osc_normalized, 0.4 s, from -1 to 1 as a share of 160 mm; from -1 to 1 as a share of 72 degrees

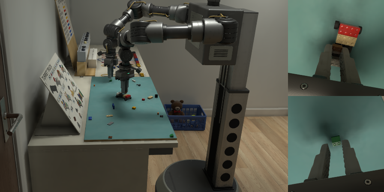R 568 -316 51, 0 0 -100, -39 -92 0, 22. L 495 -30 55, 0 0 -100, 70 71 0, 15. Base. Camera 610 1609 668, -13 -92 -36, -99 12 4

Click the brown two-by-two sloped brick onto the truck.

[0.000, 0.000, 0.000, 0.000, 0.000, 0.000, 0.60, -0.007, 0.011, -0.033, 0.000, 0.000, 0.000, 0.99, 0.000, 0.000, 0.000]
